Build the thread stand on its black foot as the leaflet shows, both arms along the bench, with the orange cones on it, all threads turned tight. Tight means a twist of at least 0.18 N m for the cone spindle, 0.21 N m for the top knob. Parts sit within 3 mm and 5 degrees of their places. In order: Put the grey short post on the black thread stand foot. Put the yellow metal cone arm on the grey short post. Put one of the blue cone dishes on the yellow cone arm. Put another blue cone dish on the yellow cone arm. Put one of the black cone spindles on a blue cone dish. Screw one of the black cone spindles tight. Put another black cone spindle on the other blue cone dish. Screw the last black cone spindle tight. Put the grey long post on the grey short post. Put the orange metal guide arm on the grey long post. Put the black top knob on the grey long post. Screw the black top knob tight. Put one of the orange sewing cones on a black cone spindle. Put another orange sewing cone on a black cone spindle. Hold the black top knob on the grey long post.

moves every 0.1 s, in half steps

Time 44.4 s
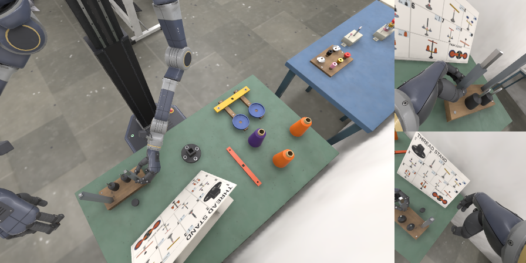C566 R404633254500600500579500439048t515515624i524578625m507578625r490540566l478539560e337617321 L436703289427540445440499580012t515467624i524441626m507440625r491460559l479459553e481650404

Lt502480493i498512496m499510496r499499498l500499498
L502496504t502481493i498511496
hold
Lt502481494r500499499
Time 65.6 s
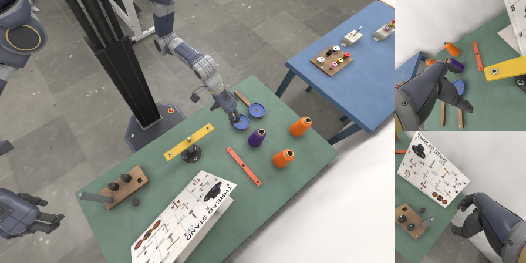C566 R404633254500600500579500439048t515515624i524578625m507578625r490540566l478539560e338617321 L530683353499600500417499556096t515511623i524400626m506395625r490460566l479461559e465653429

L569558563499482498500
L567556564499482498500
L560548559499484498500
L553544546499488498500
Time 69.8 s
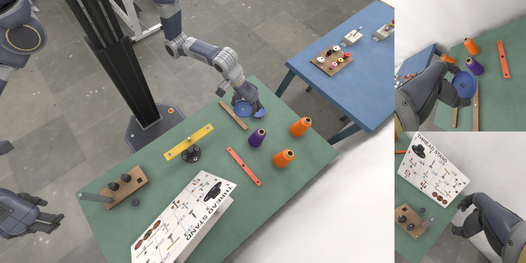C566 R404633254500600500579500439048t515515624i524578625m507578625r490540566l478539560e338617321 L548672357500600499409501542075t515496625i523406626m506406625r490458556l478458551e479653425

L473414483
L454434470
L438458458
L425478450
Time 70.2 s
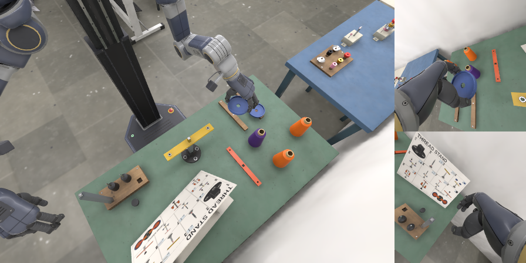C566 R404633254500600500579500439048t515515624i524578625m507578625r490540566l478539560e337617321 L538658351500600500409500542075t515496625i523406626m506406625r490458556l478458551e488652421

L415492444
L411498442
L411500442
L411500442499500503500
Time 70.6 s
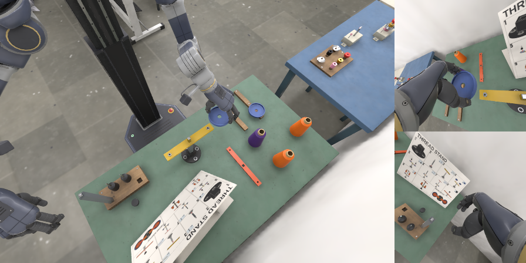C566 R404633254500600500579500439048t515515624i524578625m507578625r490540566l478539560e337617321 L518657337500600500409500542075t515496625i523406626m506407625r490458556l478458551e492650413

L411498442
L411498442t501460494r500499499e519478435
L411498442
L415498444
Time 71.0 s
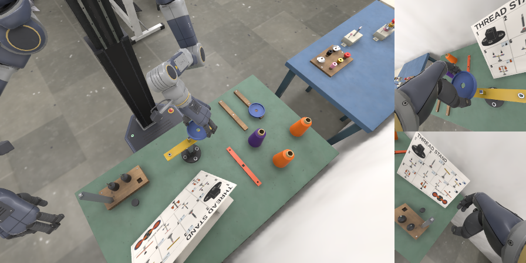C566 R404633254500600500579500439048t515515624i524578625m507578625r490540566l478539560e337617321 L498657323500600500409500541075t515496625i523406626m506406625r490457556l478458551e495646399

L418500447
L427510454
L435524460
L447546465
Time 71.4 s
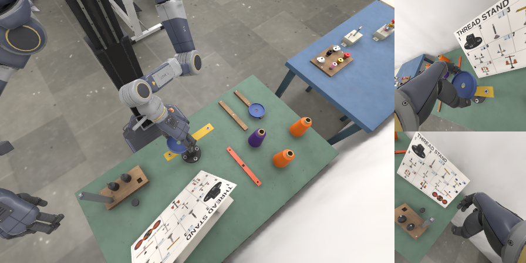C566 R404633254500600500579500439048t515515624i524578625m507578625r490540566l478539560e337617321 L483659313500600500409500541075t515496625i523406626m506406625r490457556l478458551e490641387

L455562472
L467554482
L480536488
L491516496
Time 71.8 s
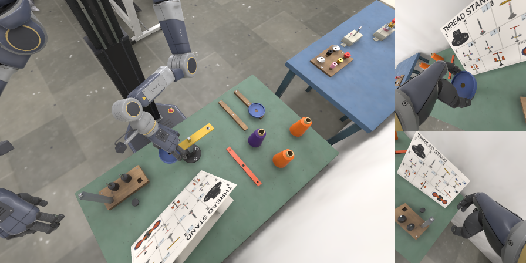C566 R404633254500600500579500439048t515515624i524578625m507578625r490540566l478539560e337617321 L473671307499600500409500541075t515496625i523406626m506406625r490457556l478458551e486641385

hold
hold
hold
L499502503
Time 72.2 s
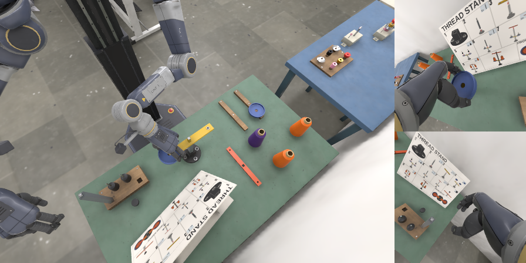C566 R404633254500600500579500439048t515515624i524578625m507578625r490540566l478539560e337617321 L473672307499600500409499541075t515496625i523406626m506406625r490457556l478458551e486641385

L499506503502500499500
L500510504504500498500
L498512505504500498500
L497510504
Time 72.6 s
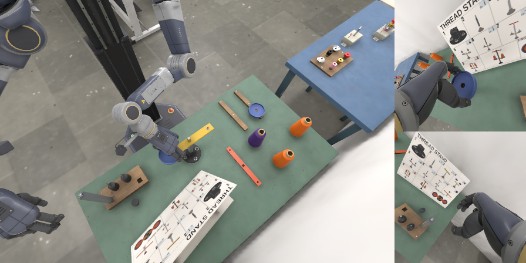C566 R404633254500600500579500439048t515515624i524578625m507578625r490540566l478539560e337617321 L473674307500600502409500541075t515496625i523406626m506406625r490457556l478458551e485641385

L499508503
L499508503
L500510504
L502508504e505496497
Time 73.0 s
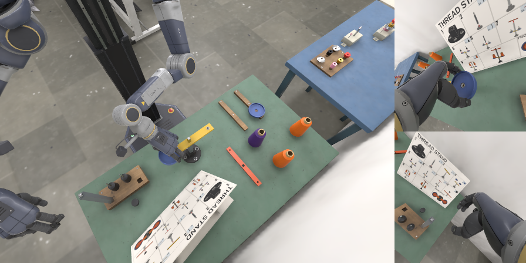C566 R404633254500600500579500439048t515515624i524578625m507578625r490540566l478539560e337617321 L472676307500600502409500541075t515496625i523406626m506406625r490457556l478458551e485642385

L501506502
hold
L499502503500500500500
hold
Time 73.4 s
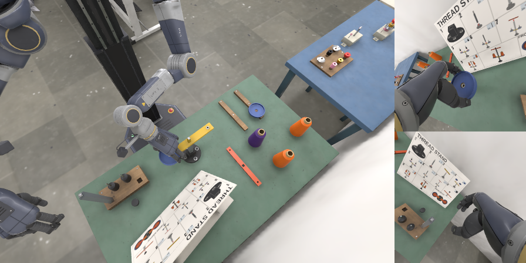C566 R404633254500600500579500439048t515515624i524578625m507578625r490540566l478539560e337617321 L473677307501600502409500541075t514496625i523406626m506407625r490457556l478458551e486641385

hold
Lt501470497i499516501m501517498
L502498504500500500500t500490500i500505501m500506500
Lt500501500i500499500m500499500
Lt500501500i500498500m500498500
Lt500502500i500496500m500497500
Lt500503500i500496500m500496500
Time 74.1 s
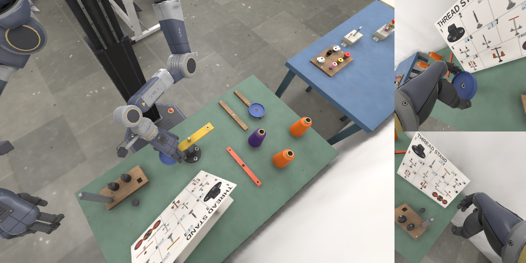C566 R404633254500600500579500439048t515515624i524578625m507578625r490540566l478539560e337617321 L473677307501600502409500541081t514500624i524403626m506404625r490457556l478458551e486641385

Lt501511499i500492499m500491500r500502504l501502502
Li500494499r500501503l501503503
Lr500502507l500501504
Lr500501504l500501503
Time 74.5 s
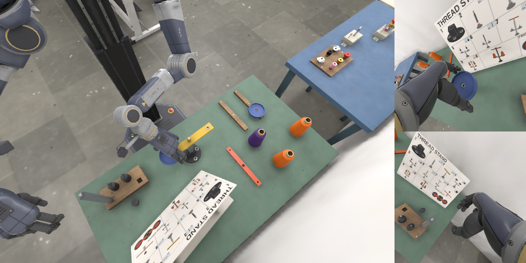C566 R404633254500600500579500439048t515515624i524578625m507578625r490540566l478539560e337617321 L473677307501600502409500541096t515511623i524396625m506396625r490459560l479461554e486641385

hold
Lr500500502l500500502
Lr500499503l500500502
L499498503r500500502
L499494503r500500502l501500502
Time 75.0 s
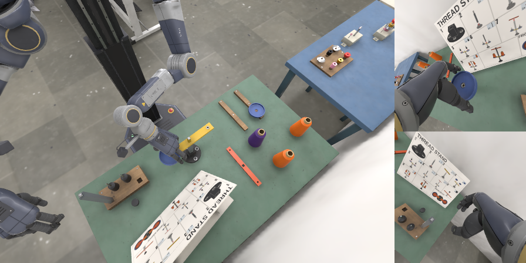C566 R404633254500600500579500439048t515515624i524578625m507578625r490540566l478539560e337617321 L473677307501600502409500541096t515511623i524396625m506395625r490459565l478461557e486641385

L499476503
L503460505l500500502
L514460513500504500500l500500501
L529470523500508500500
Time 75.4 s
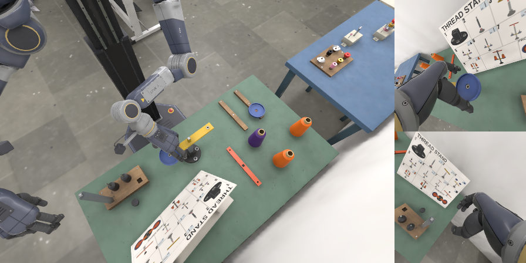C566 R404633254500600500579500439048t515515624i524578625m507578625r490540566l478539560e337617321 L474670308501600502409500542096t515511623i524396625m506395625r490460566l478461559e487641384

L550484537500514500500
L568496549500518500500
L580500559500520500500
L585500563500524500500
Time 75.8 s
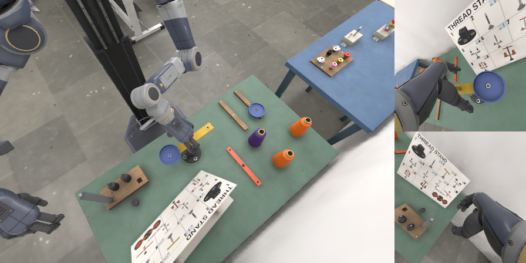C566 R404633254500600500579500439048t515515624i524578625m507578625r490540566l478539560e337617321 L488669318501600502416499554096t515511623i524396625m506395625r490460566l479461559e491647400

L587498564500524500500
L588500566500524500500
L588500566500524500500
L587500564499524498500
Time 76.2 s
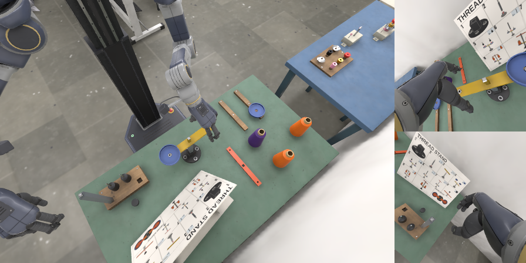C566 R404633254500600500579500439048t515515624i524578625m507578625r490540566l478539560e337617321 L508669332500600502427499569096t515511623i524396625m506395625r490460566l479461559e485652419

L587506564499524498500
L587514562500524500500
L583526559500524500500
L580538559500522500500
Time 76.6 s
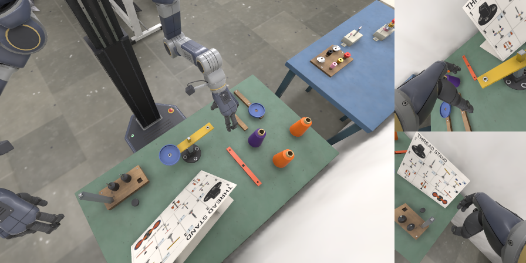C566 R404633254500600500579500439048t515515624i524578625m507578625r490540566l478539560e338617321 L527672345500600501441499581096t515511623i524396625m506395625r490460566l479461559e475653426

L579548557500522500500
L577554558500522500500
L576556556499520498500
L576554556499520498500
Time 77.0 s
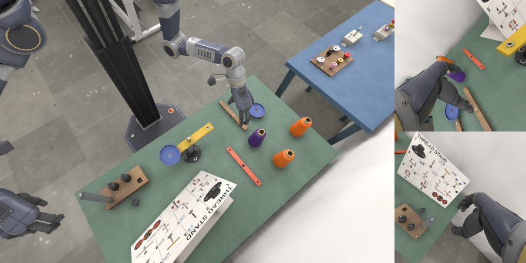C566 R404633254500600500579500439048t515515624i524578625m507578625r490540566l478539560e338617321 L544684357500600500455500589096t515511623i524396625m506395625r490460566l479461559e476653426

L576554556500522500500e547496506
L576554556500522500500
L576556556500520500500
L573554554500520500500
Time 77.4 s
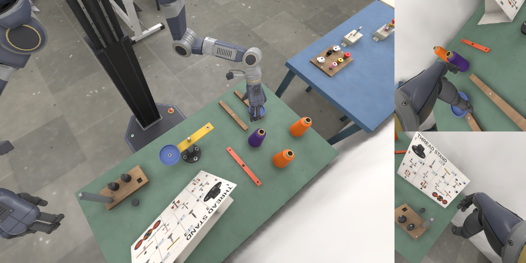C566 R404633254500600500579500439048t515515624i524578625m507578625r490540566l478539560e337617321 L561696369499600500470500595096t515511623i524396625m506395625r490460566l479461559e488652427

L566548550499520498500
L557540542499516498500
L540526531500510500500
L522514520500506500500
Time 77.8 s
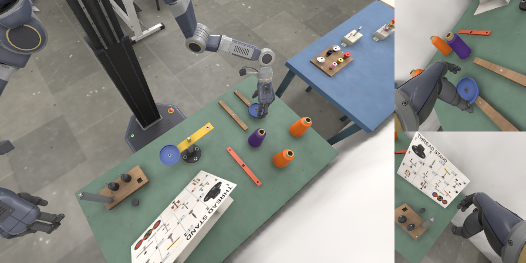C566 R404633254500600500579500439048t515515624i524578625m507578625r490540566l478539560e337617321 L574705378499600500482500598096t515511623i524396625m506395625r490460566l479461559e501648428

L509506509
L501502502
hold
hold
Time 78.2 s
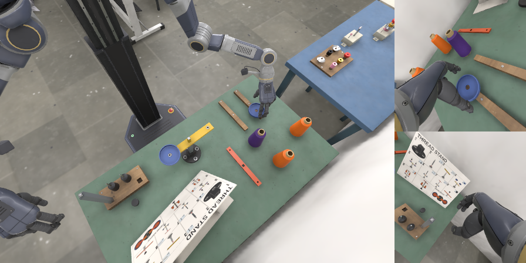C566 R404633254500600500579500439048t515515624i524578625m507578625r490540566l478539560e337617321 L575706379499600500483500599096t515511623i524396625m506395625r490460566l479461559e502647428

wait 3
L498500501
hold
hold
L498504501
L498508501
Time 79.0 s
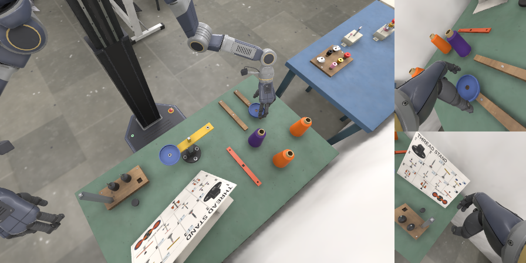C566 R404633254500600500579500439048t515515624i524578625m507578625r490540566l478539560e337617321 L575707378499600500483500599096t515511623i524396625m506395625r490460566l479461559e502647428

L500516500499502498500
L503524501
L503526501
L501524502t500497501i500504501m500504500
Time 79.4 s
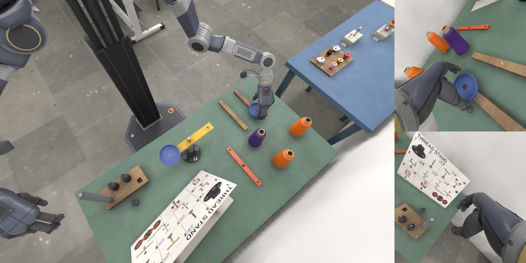C566 R404633254500600500579500439048t515515624i524578625m507578625r490540566l478539560e337617321 L576712378500600500484500599096t515511623i524396625m506395625r490460566l479461559e503647427

L501518502t500489501i500512501m500512500
L500510500t500489501i500512500m500512500
L500504500t500489500i500509499m500510500
Lt500492501i500501500m500503500r500500499l500500499
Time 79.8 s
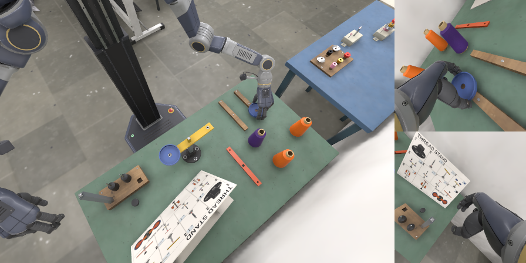C566 R404633254500600500579500439048t515515624i524578625m507578625r490540566l478539560e337617321 L576715378500600500484500599079t515501624i524407625m506406625r490460566l479461559e504646427

Lt501477501i499508502m500510500r500500497l500500498
Lt502462498i498517502m500518498l501500497
Lt502461497i498520501m500520498r500500497
Lt502461495i498522500m500522497r500500497l501499497
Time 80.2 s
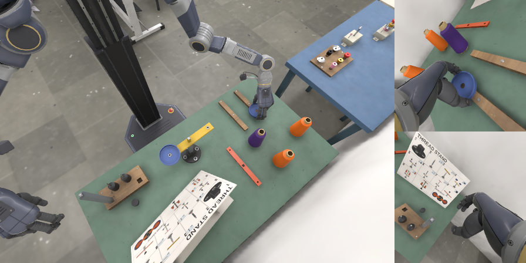C566 R404633254500600500579500439048t515515624i524578625m507578625r490540566l478539560e337617321 L576714378500600500484500599076t516497625i524406626m506406625r490460563l479461557e504646427

hold
Lr500500497l500500498
Ll500500498
Lt501462495r500499497l500500498
L499498503
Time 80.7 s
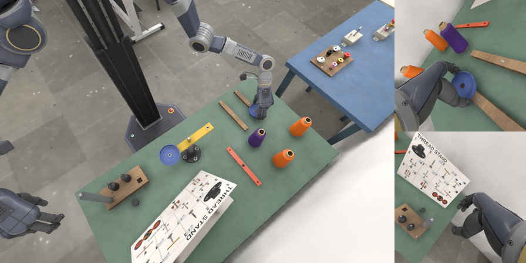C566 R404633254500600500579500439048t515515624i524578625m507578625r490540566l478539560e337617321 L576714378500600500484500599075t516497625i524407626m506406625r491460559l479460553e504646427

L499486503l500499498
L496470502t502462495r499499498
L488460495
L480458488
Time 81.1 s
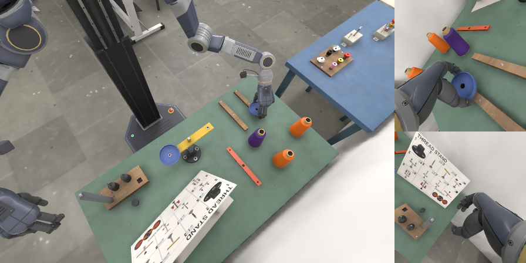C566 R404633254500600500579500439048t515515624i524578625m507578625r490540566l478539560e337617321 L575710378500600500484500599075t515497625i524407626m506407625r490458557l478459551e502647427

L462458477
L448454467502500499500
L437448459
L430444456
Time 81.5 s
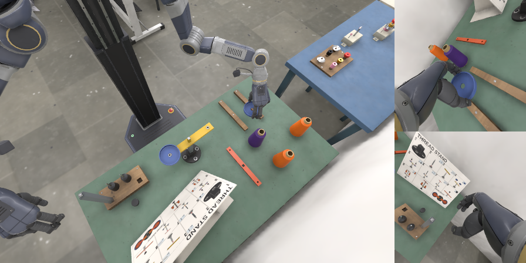C566 R404633254500600500579500439048t515515624i524578625m507578625r490540566l478539560e337617321 L566700372501600500484500599075t515497625i524407626m506407625r490458556l478459551e492651427

L427442454
L427440454
L428442455500500500500
L428442455
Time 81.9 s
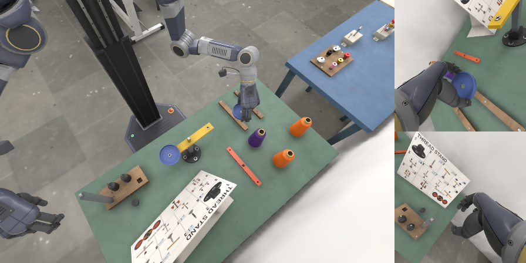C566 R404633254500600500579500439048t515515624i524578625m507578625r490540566l478539560e337617321 L548686360502600501483500599075t515497625i524407626m506407625r490458556l478459551e483653426

L428442455500502500500
L428442455
L428442455500500500500
L430444456e513498499
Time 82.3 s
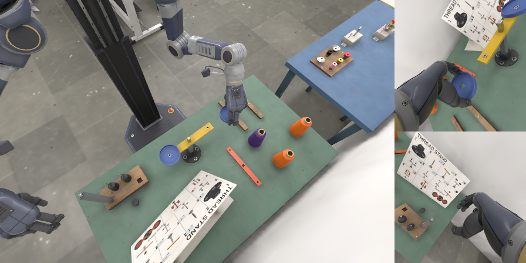C566 R404633254500600500579500439048t515515624i524578625m507578625r490540566l478539560e338617321 L533674351502600501484500599075t515497625i524407626m506407625r490458556l478459551e480653425

L439452463e520498498
L449466469500500500500
L444494465
L441518464
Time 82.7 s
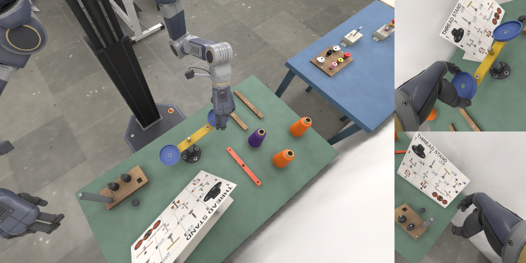C566 R404633254500600500579500439048t515515624i524578625m507578625r490540566l478539560e338617321 L518666341502600501484499599075t515497625i524407626m506407625r490458556l478459551e483653424

L450528471
L464524481
L482512492
hold
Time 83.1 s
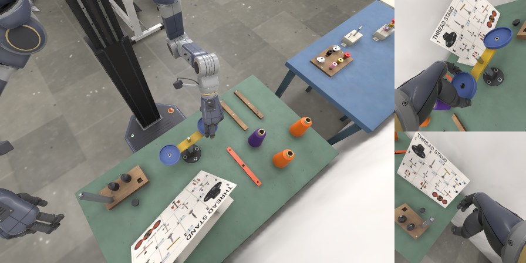C566 R403633254500600500579500439048t515515624i524578625m507578625r490540566l478539560e337617321 L510671336502600501484499599075t515497625i524407626m506407625r490458556l478459551e480653425

hold
hold
hold
hold
L502498504
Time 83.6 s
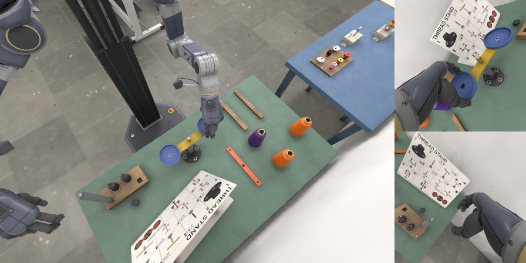C566 R404633254500600500579500439048t515515624i524578625m507578625r490540566l478539560e337617321 L510671336502600501484499599075t515497625i524407626m506407625r490458556l478459551e480653425

hold
hold
hold
L500502504
L499504503
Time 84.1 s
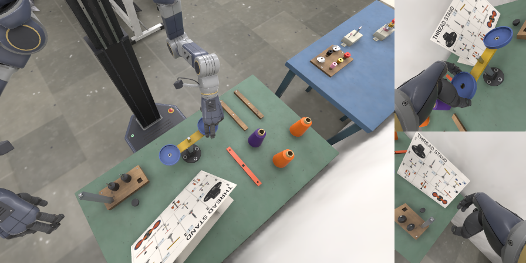C566 R404633254500600500579500439048t515515624i524578625m507578625r490540566l478539560e338617321 L510671336502600501484499599075t515497625i524407626m506407625r490458556l478459551e479653425

L501508502
L501510502
L500508504
L500506504
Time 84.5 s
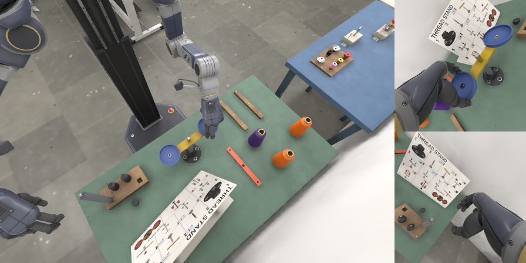C566 R404633254500600500579500439048t515515624i524578625m507578625r490540566l478539560e337617321 L510673336502600501484499599075t515497625i524407626m506407625r490458556l478459551e478653425

L501508502
L501512502
L500512504
L500510504
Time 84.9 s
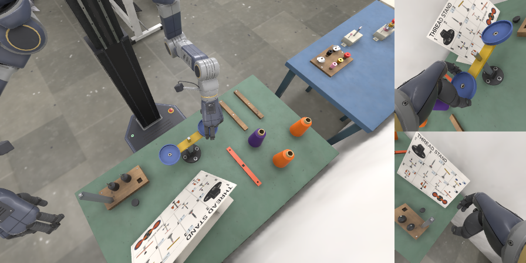C566 R404633254500600500579500439048t515515624i524578625m507578625r490540566l478539560e337617321 L510676336502600501484499599075t515497625i524407626m506407625r490458556l478459551e477653426

hold
L501502502
hold
hold
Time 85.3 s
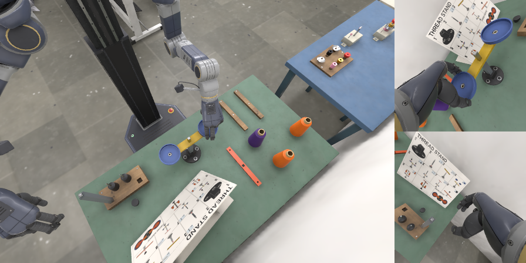C566 R404633254500600500579500439048t515515624i524578625m507578625r490540566l478539560e338617321 L510676336502600501484499599075t515497625i524407626m506407625r490458556l478459551e476653426

R508478518500498500500t500502500i500499500m500499500 Lt502470498i499516500m500516498r500499500l500499500
R516460533500494500500t500501500 Lt501490501i500505501m500505500
R518474538500494500500 Lt500501500i500499500m500499500r500501500l500501500
R519502540500496500500 Lt500502500i500498500m500498500r500501500l500501500
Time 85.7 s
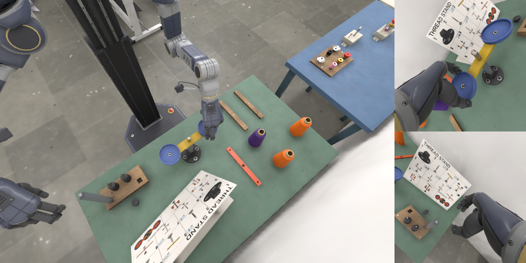C566 R407628260500600500581500441046t515516624i524577625m506577625r490540566l478539560e337616320 L510676336502600501484499599079t515500625i524406626m506406625r490458556l478459551e476653426

R520534544500494500500 L499498503t500502500i500497500m500497500
R522560549500492500500e506542540 L499494503t500503500i500496500m500496500
R526574556500492500500e510550552 L501478502t500509499i500492499m500491500r500501504l500500503
R529580562500492500500e517556559 L502464504r500501503l501501503
